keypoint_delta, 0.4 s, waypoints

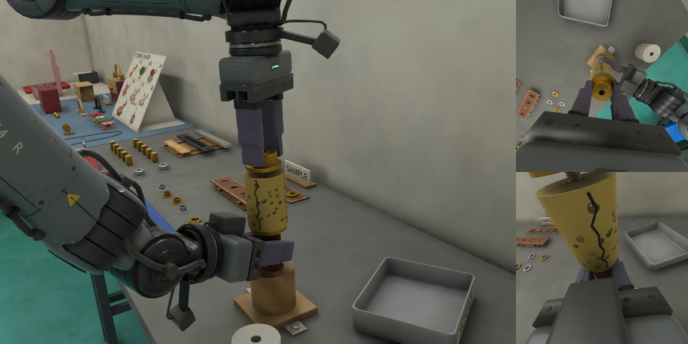R -3 317 600, 65 34 68, 72 0 -69, 34. L -7 178 596, 0 100 0, -53 0 -85, 35. Base. Camera 417, -2 33 95, 100 7 0

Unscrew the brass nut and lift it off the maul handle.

R499500501510500490493500505 L500499501530501501471501496 B500500500
